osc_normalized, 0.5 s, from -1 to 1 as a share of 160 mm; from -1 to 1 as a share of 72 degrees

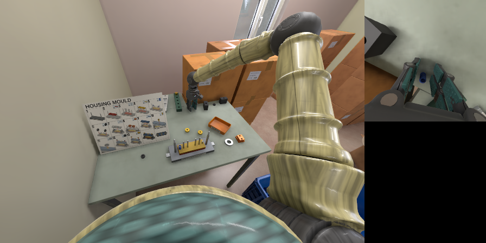R 824 -255 26, -1 0 -100, -30 95 0, 35. Base. Head -13 46. Camera 129 -19 624, 68 -16 -72, -23 -97 0

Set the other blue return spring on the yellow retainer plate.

[0.002, -0.001, -0.002, 0.000, 0.000, 0.000, 0.86, 0.000, 0.000, 0.000, 0.000, 0.000]
